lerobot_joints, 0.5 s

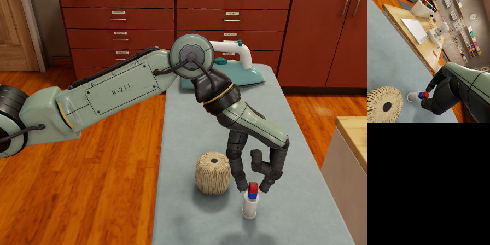R joints 37 12 102 -23 -79 1, 474 -403 946, -25 -23 -94, 67 -74 0, 9, tips 19 36 149, 21 76 151, 8 53 81, -14 50 73. Torso joints 739. Camera 77 -612 1389, 58 57 -58, 71 -70 1
{"j1.pos": 37.3, "j2.pos": 11.9, "j3.pos": 102.3, "j4.pos": -22.6, "j5.pos": -79.2, "j6.pos": 0.8, "grip.pos": 8, "thumb_x.pos": 19.4, "thumb_y.pos": 35.8, "thumb_z.pos": 148.9, "index_x.pos": 20.6, "index_y.pos": 75.8, "index_z.pos": 150.8, "middle_x.pos": 8.0, "middle_y.pos": 52.7, "middle_z.pos": 81.4, "ring_x.pos": -13.5, "ring_y.pos": 50.2, "ring_z.pos": 72.8, "t1.pos": 739.0}

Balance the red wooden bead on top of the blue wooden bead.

{"j1.pos": 37.3, "j2.pos": 11.9, "j3.pos": 102.5, "j4.pos": -22.6, "j5.pos": -79.4, "j6.pos": 0.8, "grip.pos": 16, "thumb_x.pos": 19.4, "thumb_y.pos": 29.8, "thumb_z.pos": 148.9, "index_x.pos": 19.8, "index_y.pos": 81.9, "index_z.pos": 150.3, "middle_x.pos": 8.0, "middle_y.pos": 53.2, "middle_z.pos": 87.5, "ring_x.pos": -13.5, "ring_y.pos": 48.5, "ring_z.pos": 79.0, "t1.pos": 739.0}
